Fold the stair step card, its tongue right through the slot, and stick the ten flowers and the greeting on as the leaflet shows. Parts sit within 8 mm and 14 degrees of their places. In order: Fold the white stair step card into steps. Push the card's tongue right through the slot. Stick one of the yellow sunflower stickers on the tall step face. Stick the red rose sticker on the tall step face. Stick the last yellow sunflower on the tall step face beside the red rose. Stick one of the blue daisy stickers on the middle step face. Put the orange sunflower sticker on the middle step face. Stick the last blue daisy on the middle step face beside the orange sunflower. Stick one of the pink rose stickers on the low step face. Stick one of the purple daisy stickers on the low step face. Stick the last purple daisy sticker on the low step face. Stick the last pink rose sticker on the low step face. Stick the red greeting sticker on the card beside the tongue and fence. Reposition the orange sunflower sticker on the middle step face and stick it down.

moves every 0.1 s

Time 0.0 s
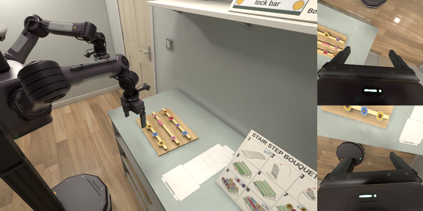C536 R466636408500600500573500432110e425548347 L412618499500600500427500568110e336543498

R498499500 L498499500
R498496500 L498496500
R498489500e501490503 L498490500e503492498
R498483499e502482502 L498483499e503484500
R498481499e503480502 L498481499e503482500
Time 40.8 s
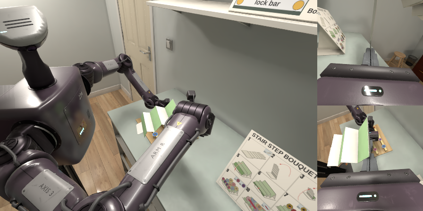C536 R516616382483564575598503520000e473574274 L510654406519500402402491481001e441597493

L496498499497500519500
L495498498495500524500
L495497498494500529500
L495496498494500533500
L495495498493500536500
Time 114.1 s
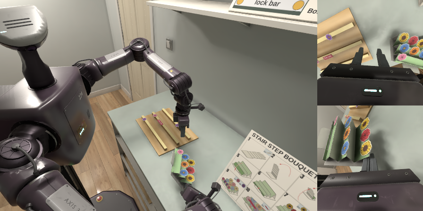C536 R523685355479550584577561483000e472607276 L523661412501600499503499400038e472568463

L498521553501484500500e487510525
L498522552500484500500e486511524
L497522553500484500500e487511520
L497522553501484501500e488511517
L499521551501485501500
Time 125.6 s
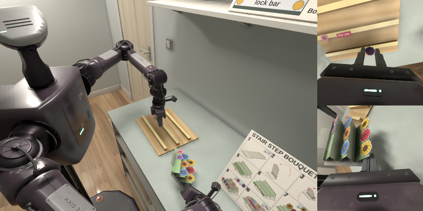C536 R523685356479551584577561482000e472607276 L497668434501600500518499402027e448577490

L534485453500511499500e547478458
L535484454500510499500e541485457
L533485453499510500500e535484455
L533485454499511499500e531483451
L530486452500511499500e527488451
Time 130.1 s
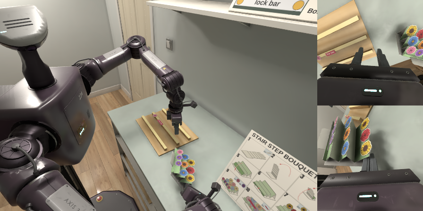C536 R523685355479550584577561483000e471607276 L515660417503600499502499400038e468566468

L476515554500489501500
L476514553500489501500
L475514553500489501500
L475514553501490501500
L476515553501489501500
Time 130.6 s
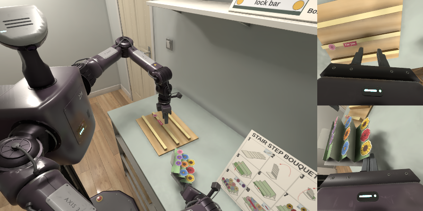C536 R523685356479551584577561483000e472607276 L502669447502600500523499403038e449572489

L476515553500489501500
L476514553500489500500e462511519
L475514552501489500500e462514516
L476514550501490501500e465518513
L480517542501491501500
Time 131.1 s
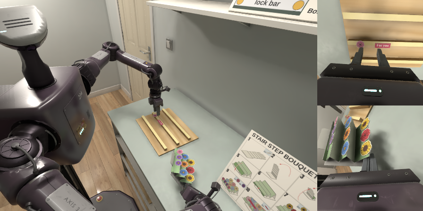C536 R523685356479551584577561482000e472607276 L489678475500600500542500409038e426581499

L486518530501494500500
L492511515500497500500
hold
L499499499
L499499499501500500500
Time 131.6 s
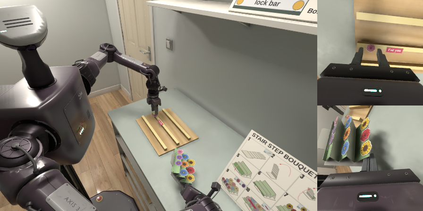C536 R523685356479551584577561482000e472607276 L486682481500600500546500411038e420583501

L499499499
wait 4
L499498498
hold
hold
hold
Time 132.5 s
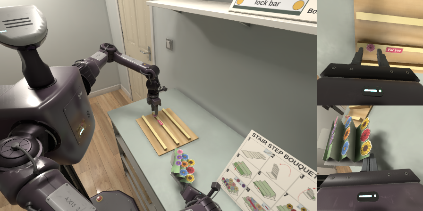C536 R523685356479551584577561482000e472607276 L486682481500600500546500411038e421583501

L499508498
L499515497
L499514498
L499509499
L498505499e505504500
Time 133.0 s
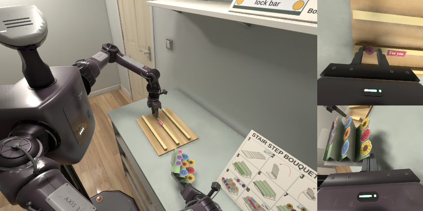C536 R523685356479551584577561482000e472607276 L486688480500600500546500411038e423583500

L498502499500500500488e504504499
Le504502499
hold
hold
hold
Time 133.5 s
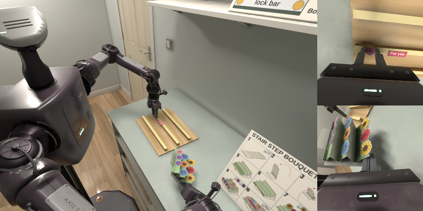C536 R523685356479551584577561482000e472607276 L486688480500600500546500411028e423584500

L499501500500500500497
L499498499
L500484496500501500500
L504470489500502500500
L512468472500505500500
L519474454500509499500
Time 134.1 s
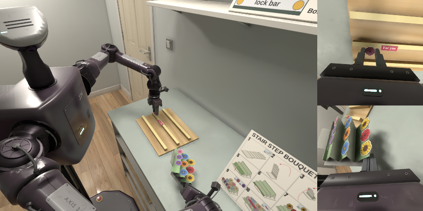C536 R523685356479551584577561482000e472607276 L489679475500600500543500410027e424583500

L524480445500511499500
L524484444500511500500
L524485444500512500500
L524484444499512499500
L524483443499511499500e546481467
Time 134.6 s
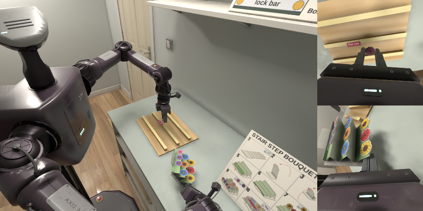C536 R523685356479551584577561483000e472607276 L503669444501600500522499402027e448578490

L524484444500511499500e545480462
L525484444500512499500e540483460
L524485444499512499500e536482455
L524484444499511499500e532484453
L522485444500511499500
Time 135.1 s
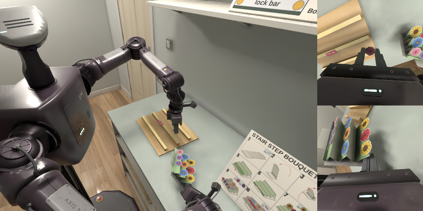C536 R523685355479550584577561483000e472607276 L517661413502600499500499400027e469567467

L515488442500510499500
L507492442499509499500
L498496443499507499500
L491499445500505499500
L486502447500504499500
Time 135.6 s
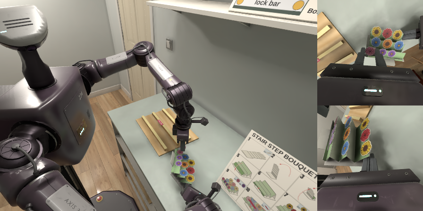C536 R523685355479550584577561483000e471607276 L521658381503600498484499401027e480567442

L484504448499503499500e506502459
L485503453499503499500e504503460
L488502461500503499500
L492501478
L496500494
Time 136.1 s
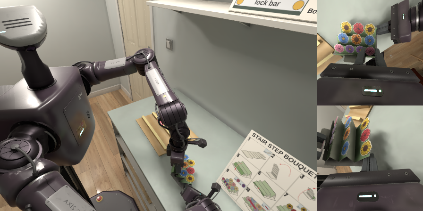C536 R523685355479550584577561483000e472607276 L514659358504600498479499402027e482568424

L499499502499500500500
hold
L498500501
L496503501
L496505501
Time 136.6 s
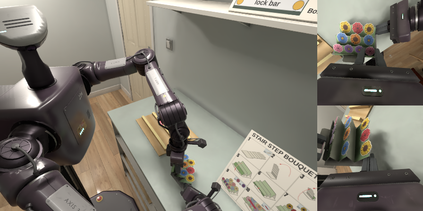C536 R523685355479550584577561483000e472607276 L514660358504600498479498402027e482569424

L497505502
L498503502500500500507
L499501502
hold
hold
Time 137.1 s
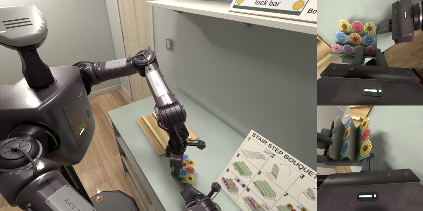C536 R523685355479550584577561483000e472607276 L514662358504600498479499402034e482570425

hold
L499498502
L500497505
L502497512
L503499518
L501502514
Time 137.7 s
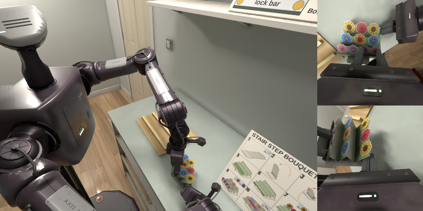C536 R523685355479550584577561483000e472607276 L515661363504600498479499402034e482569428

L500504506
L499503501
L499499501500500500532
L500489509
L503480520500499500500e495483514
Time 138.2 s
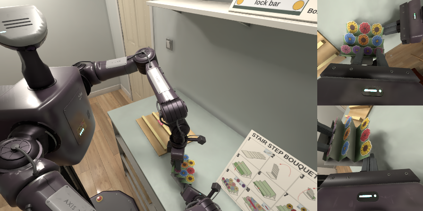C536 R523685355479550584577561483000e472607276 L515661365504600498479499402040e482569431

L507484538500497500500e493481524
L511492554500495500500e492489536
L512498561499494501500e490495542
L509501563500493501500
L500506562500491501500
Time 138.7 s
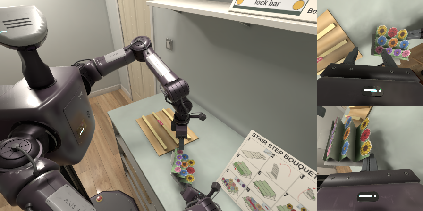C536 R523685356479550584577561483000e472607276 L521657393503600498489498401066e476562451

L491510560500489501500
L483514558501488501500
R498499500500500499500 L478518556501487501500
R498498501498500495500 L476519555500486501500
R498498501497500491500 L476519555500485501500
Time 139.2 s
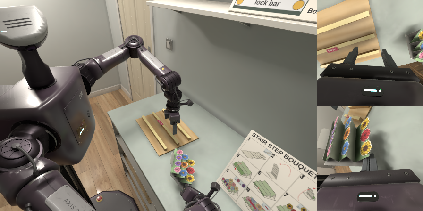C536 R523685355481552583579558482000e471607275 L512665425502600498512498401066e463568476

R497498501497500486500 L475519554501485501500
R495499500496500482500 L475520554501486501500
R495500500495500478500 L476519553501486501500
R496501500495500477500 L476519551500487501500
R496501500495500476500 L480521543500489501500
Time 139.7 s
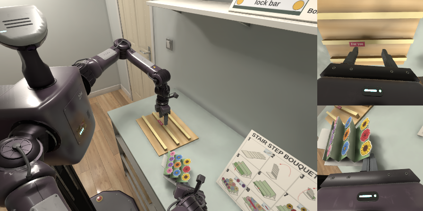C536 R521685356501562578594525479000e463606264 L499676455500600499539499408066e442576493

R496502500494500476500 L486521531501492501500e483517510
R495504500494500476500 L492513517501496500500
R496505500495500476500
R495506500495500476500e489503493
R496507499495501477500
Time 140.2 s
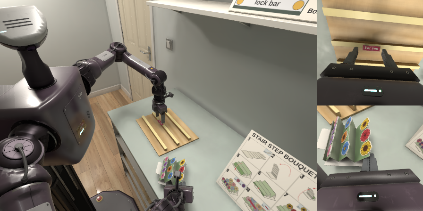C536 R520687356531563571595478479000e454606257 L495682463500600499546499411066e436581496

R496507500496501482500
R497507500498500488500
R499505500
R499504500500500499500
hold
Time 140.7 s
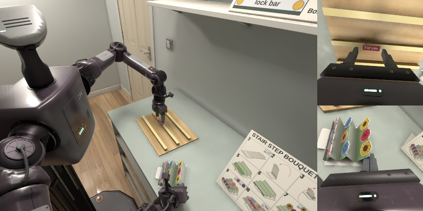C536 R519690357543558569589459479000e452609256 L495682463500600499546500411066e437581496

hold
hold
hold
L499506498501499500500
L499513496
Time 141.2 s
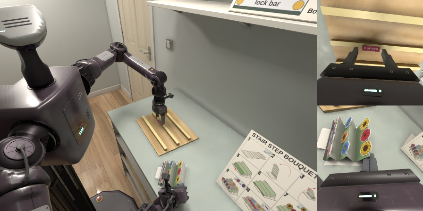C536 R519691357543558569589459479000e452609256 L495684463500600500546500411066e437581496

L499513497
L499509499
L499505500
L499502500500500500487
hold
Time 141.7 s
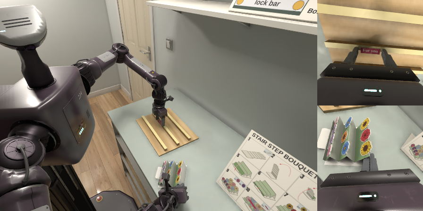C536 R519691357543558569589459479000e452609256 L495688462500600500546500411066e439582495

hold
hold
L499498499500500500497
L499485496500501500500
L500473488500503500500
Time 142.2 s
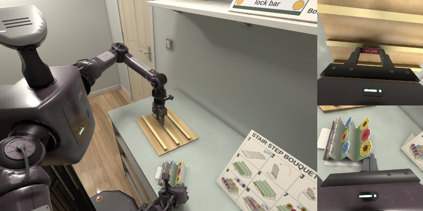C536 R519691357543558570589459479000e452609256 L495684461500600500545500411055e439582495

L501476469500508500500
L501487451500514500500
L502495441500516500500e537494479
L502499439500517500500e541494473
L501500439500517500500e542497467
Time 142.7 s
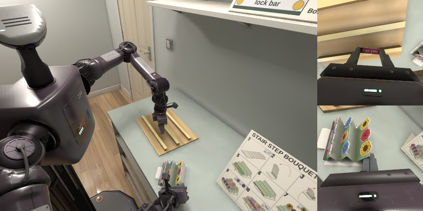C536 R519691357543557570589459479000e452609256 L496679433500600500519500402055e453578487

L501500439500517500500e540499464
L501500439500517500500e539501459
L500501440500516500500e536502455
L497505441499514500500e531505454
L493509444499512500500e526507454
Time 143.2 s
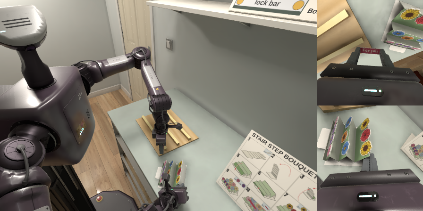C536 R519691357543557570589459479000e452610256 L496681400499600500490500401055e473579464

L489513448500510500500e522511456
L487517452500508500500
L487518458499506500500
R498501500 L488516466499504499500
L492508481
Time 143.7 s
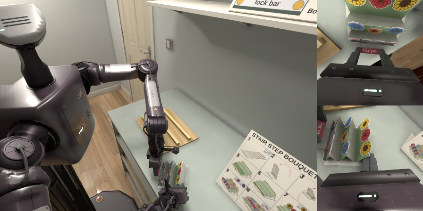C536 R519691356543557570589459479000e452609256 L490690376500600501478500403055e482586442

L497502495
hold
hold
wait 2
L499499502
L500500503
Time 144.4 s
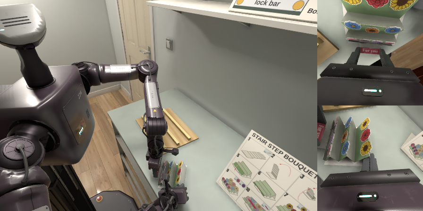C536 R519691356543557570589459479000e452609256 L490690376500600500478500402055e482587441

hold
hold
hold
L499505500500501500500
L499509500500502500500
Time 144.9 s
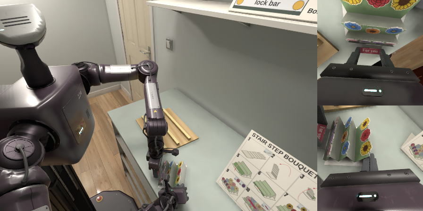C536 R519691356543557570589459479000e452609256 L490692376500600500477500403055e482587441

L501509500
L503506500500500500507
L502503500
hold
hold
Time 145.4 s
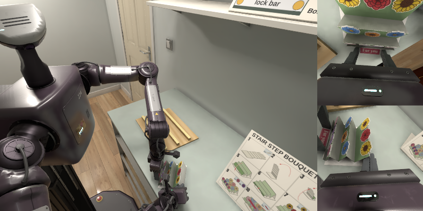C536 R519691356543557570589459479000e452609256 L492694376500600500476500403062e482589440

hold
L499497503
L499496507
L503497518
L506499528
R499501501 L504503521
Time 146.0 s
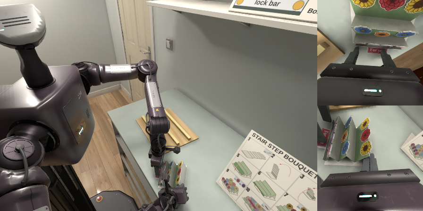C536 R519691356543558570589459479000e452609256 L493693383500600500476500403062e481588446

L501506508
hold
hold
hold
L498487501500499500520
